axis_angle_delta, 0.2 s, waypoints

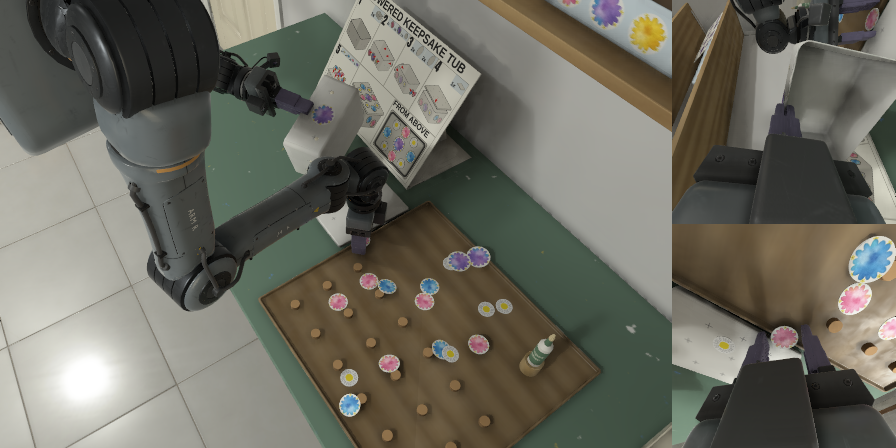R 352 -210 21, 0 0 -100, -80 -59 -1, 48. L 385 -2 220, 35 -94 -5, 25 14 -96, 2. Base. Camera -89 -654 923, 38 45 -81, 76 -66 -1

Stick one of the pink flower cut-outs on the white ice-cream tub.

right position: 0.0 0.0 -0.1; rotation: -0.76 0.65 0.00 0.5; gripper: 3.4
left position: 0.0 0.0 0.0; rotation: -0.77 -0.63 -0.03 0.1; gripper: 0.0
base: 0.0 0.0 0.0
